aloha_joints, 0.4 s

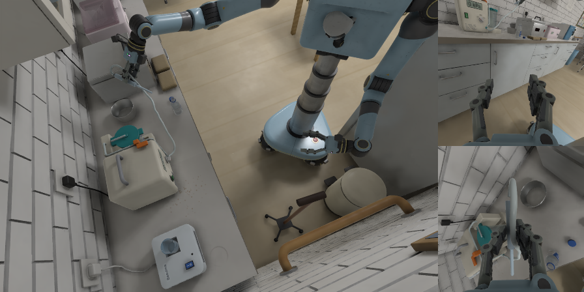R joints 40 62 63 44 -72 -116, 540 -777 1067, 55 -35 -76, -83 -11 -55, 17. L joints 7 -2 80 79 -81 94, 433 3 811, 13 -98 -17, -98 -15 12, 68. Torso joints 445. Camera 983 -82 1762, -37 -26 -89, -39 92 -10
[0.123, -0.033, 1.404, 1.374, -1.419, 1.637, 0.65, 0.705, 1.084, 1.094, 0.776, -1.258, -2.026, 0.17, 0.445]

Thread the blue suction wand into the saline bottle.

[0.121, -0.035, 1.407, 1.371, -1.418, 1.638, 0.65, 0.147, 1.347, 1.315, 0.989, -0.591, -1.978, 0.00, 0.445]
